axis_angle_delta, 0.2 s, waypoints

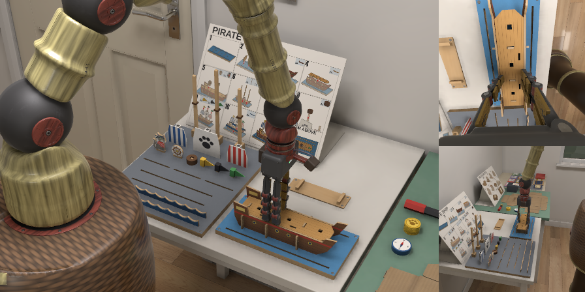R 535 -131 64, -2 0 -100, -98 -20 2, 45. Base. Camera -508 -922 1207, 59 55 -59, 67 -74 -2

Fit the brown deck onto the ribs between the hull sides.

position: -0.1 0.1 -0.1; rotation: 0.82 -0.51 0.26 0.9; gripper: 4.8
base: 0.0 0.0 0.0
